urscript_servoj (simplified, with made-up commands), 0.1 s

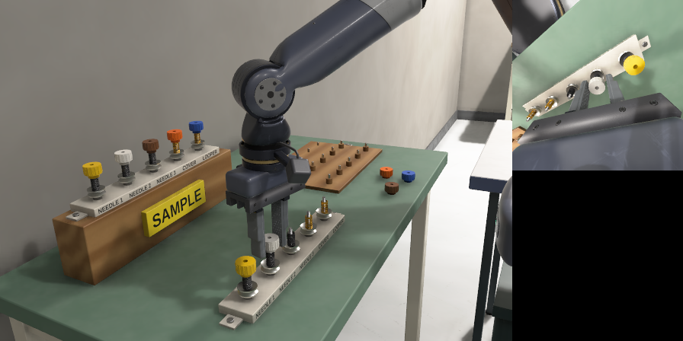R joints -45 52 68 0 60 -120, 446 388 65, 1 0 -100, 25 97 0, 33. Torso joints 529. Base. Camera 123 930 410, 50 -80 -35, -86 -51 -5
servoj([-0.7880, 0.9047, 1.1868, -0.0035, 1.0425, -2.0980])
rq_move(178)
set_torso([0.529])
set_base([0.000, 0.000, 0.0000])

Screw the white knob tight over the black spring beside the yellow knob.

servoj([-0.7878, 0.9056, 1.1846, -0.0036, 1.0454, -2.0989])
rq_move(211)
set_base([0.000, 0.000, 0.0001])
